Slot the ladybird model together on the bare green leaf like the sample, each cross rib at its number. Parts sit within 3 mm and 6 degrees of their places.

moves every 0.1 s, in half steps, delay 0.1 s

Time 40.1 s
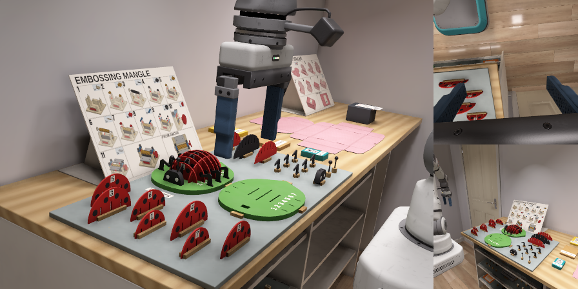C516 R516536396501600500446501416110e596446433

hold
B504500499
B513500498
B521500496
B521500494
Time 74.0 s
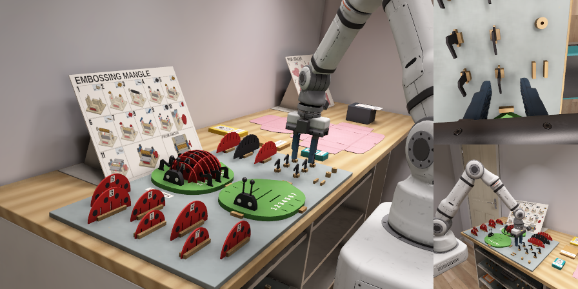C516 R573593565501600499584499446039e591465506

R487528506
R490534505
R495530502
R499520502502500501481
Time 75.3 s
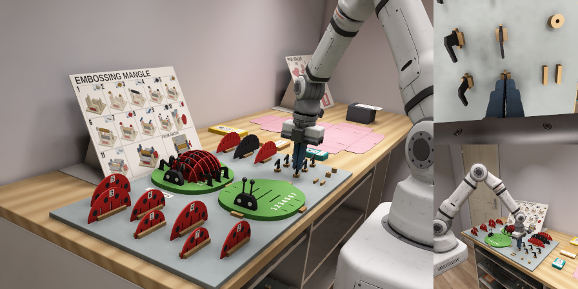C516 R570598566500600500584499446002e589468510

R485478443500540500500
R479486426500550500500
R477492412500558500500
R476494410499560502500
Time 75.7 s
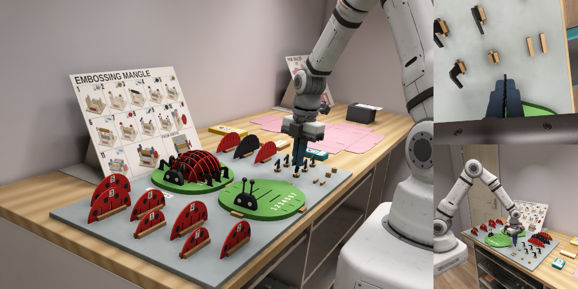C516 R568594556501600500569500427002e588462502

R476498410499560502500
R476500410498560499500
R475500412498560499500
R475498412500560500500
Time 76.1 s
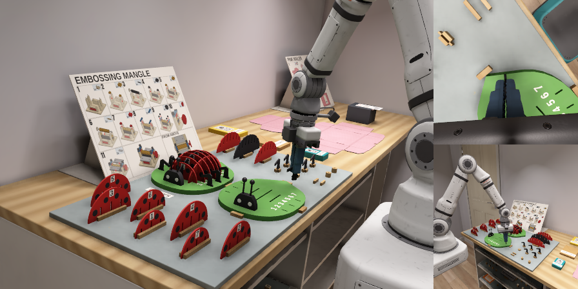C516 R563593538501600500533500406002e586457492

R476500410499562502500
R474502409499562502500
R476504410497560501500
R477504412498558499500
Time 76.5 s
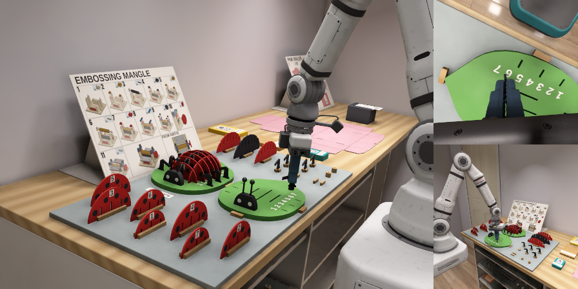C516 R558593520501600500490501400002e584453482

R480504422498552499500
R483506436498544499500
R487508455497532501500
R491510473499522502500
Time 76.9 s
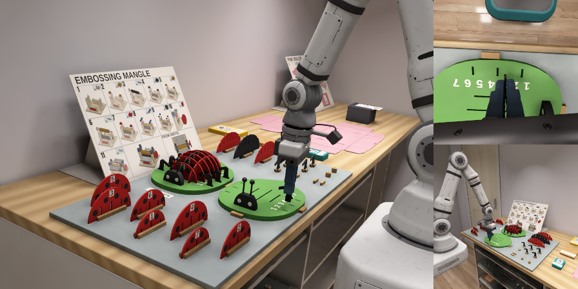C516 R554594504502600500456500410002e581451475

R497506486
R500502496500504500500
hold
hold
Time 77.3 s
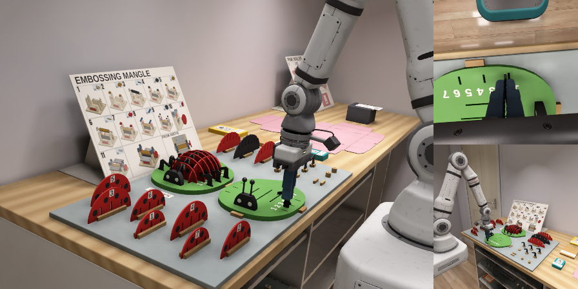C516 R553596500501600499447500415002e580452474

hold
R498502499
R495502496
R495502496
R495502496
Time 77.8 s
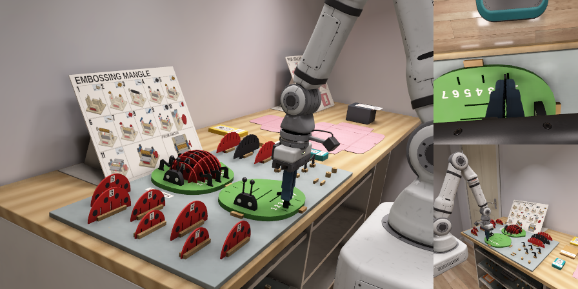C516 R552596500501600499447500415002e579452475

R499504497
R499506497
R501508498
R500510500
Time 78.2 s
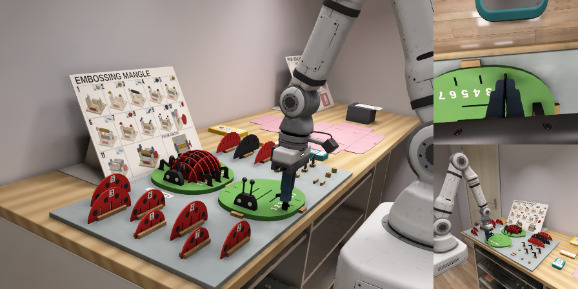C516 R552597499501600499447500415002e578452475

R500510500
R500510500
R500512500
R500512500
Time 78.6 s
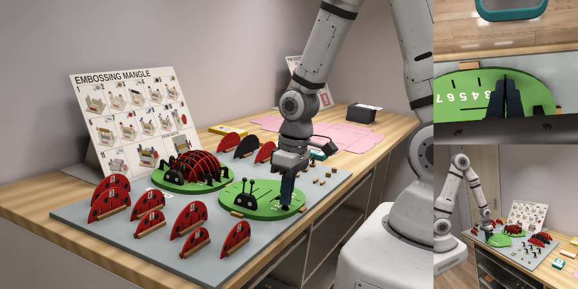C516 R552599499501600499447500415002e577453476

hold
hold
R500504500500500500510
R500502500
hold
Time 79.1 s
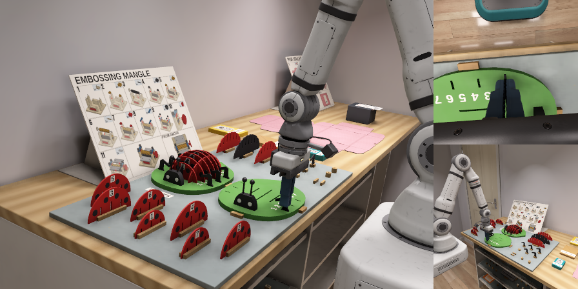C516 R552600499501600499447500415002e576454477

hold
hold
hold
hold
hold
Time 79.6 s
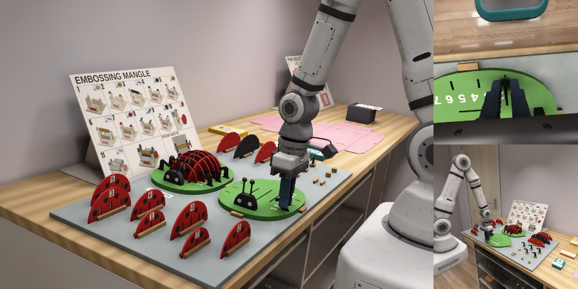C516 R552600499501600499447500415012e576454477

R500488500
R501474503500502500500
R500460504500506500500
R502454511500512500500
R502460535500524500500
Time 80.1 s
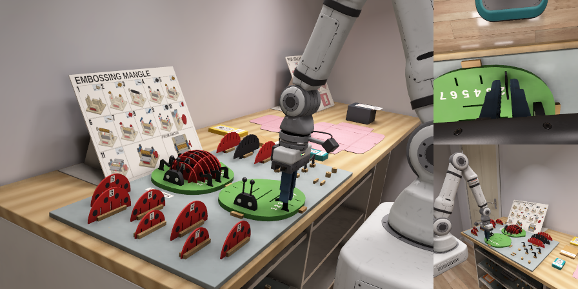C516 R552595499501600499445500416012e579451474

R503472561500536500527
R503484582500546500500
R505488594500554500500
R505492600500556500500
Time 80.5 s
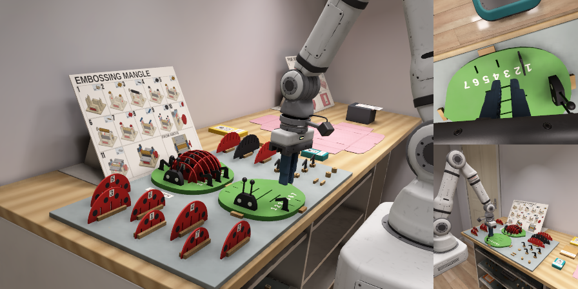C516 R552589510501600499428500431013e584450475

R506494603500556500500
R505498600501556498500
R505498600503558499500
R505500600503558499500
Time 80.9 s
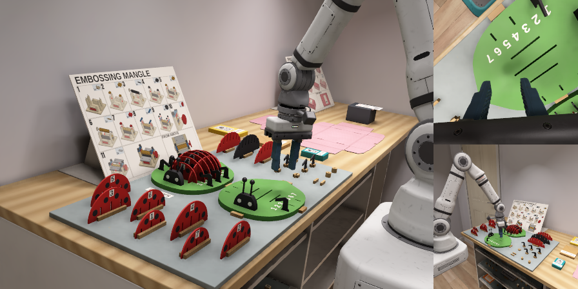C516 R553588531501600499406500465039e584454485

R505500600502556501500
R505502600500556500500
R505504600500556500500
R506506598502556501500
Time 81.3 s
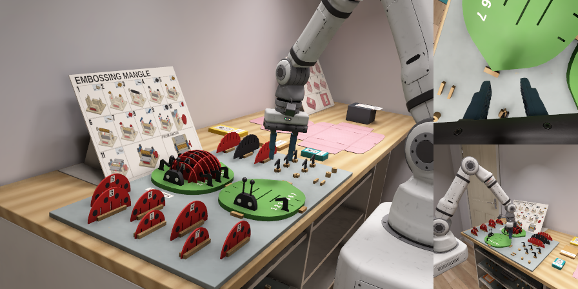C516 R554588551501600499400501505039e583460496

R505508594503554499500
R504512581503546499500
R501516565500538500500
R502516541500526500500
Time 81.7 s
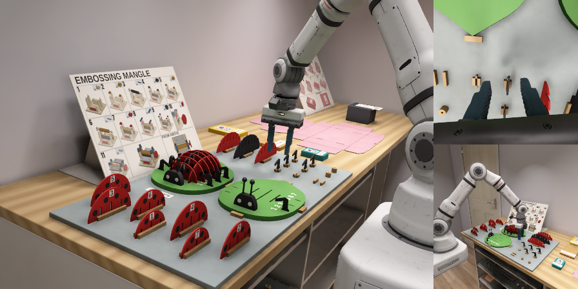C516 R555590570501600499409501541039e582468507

R502514524500518500500
R501510509
hold
R500500500
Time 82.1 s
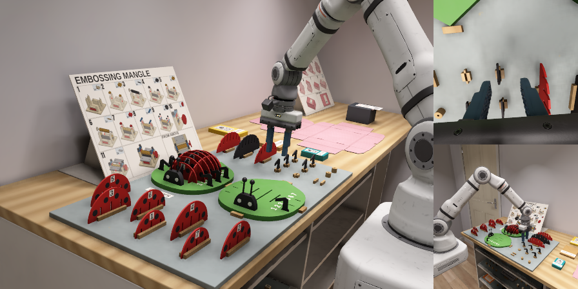C516 R555593576501600499416501554039e582472512

hold
R500500500502500501480
R506506496
R511514493
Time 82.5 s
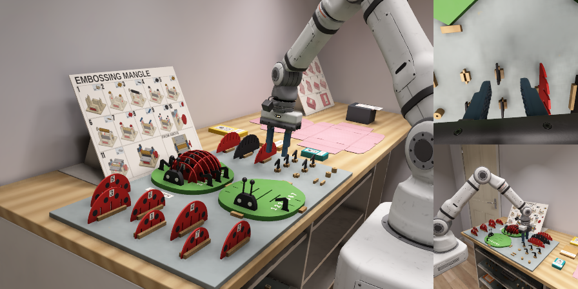C516 R555593576501600500415501553039e582472512

R514526492
R512534496
R508530496
R503522499500500500481
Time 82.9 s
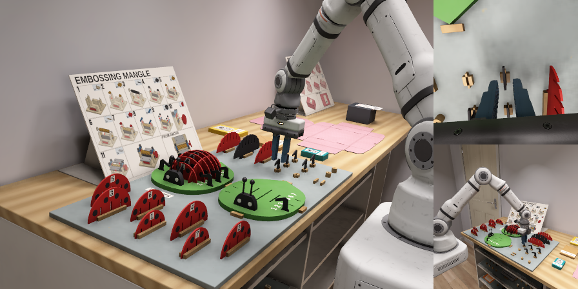C516 R558598575500600500415501553019e582473513

hold
R500504500
hold
hold
